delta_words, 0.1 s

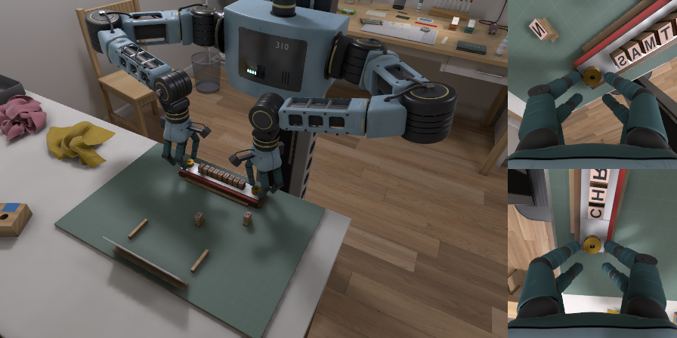R -176 603 715, 0 100 0, -38 0 -93, 31, tips 18 -24 131, 19 24 131, -19 23 131, -19 -23 131. L 44 603 616, 0 100 0, -45 0 89, 31, tips 18 24 131, 19 -24 132, -19 -23 131, -19 23 131. Base. Camera 659, 2 66 75, 100 -4 0

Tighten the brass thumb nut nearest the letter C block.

R left 1 near 12 ccw 40 open 1t500500499i500501499m500501500r500499500 L left 9 up 1 away 8 ccw 40 close 2t500497500i500503499m500502500r500498500 B500500500
